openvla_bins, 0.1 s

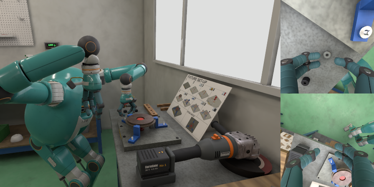R -167 72 643, 1 97 26, -64 -19 75, 37, tips 0 -28 145, 12 27 146, -12 27 146. L -85 139 1122, 1 97 26, -73 18 -66, 32, tips 0 25 130, 12 -24 130, -12 -24 131. Base. Camera 455, -1 -97 -26

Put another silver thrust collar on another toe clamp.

128 128 128 128 128 128 75 128 128 128 128 128 128 128 128 128 128 136 130 129 128 127 65 128 128 128 128 128 128 128 128 128 128 128 128
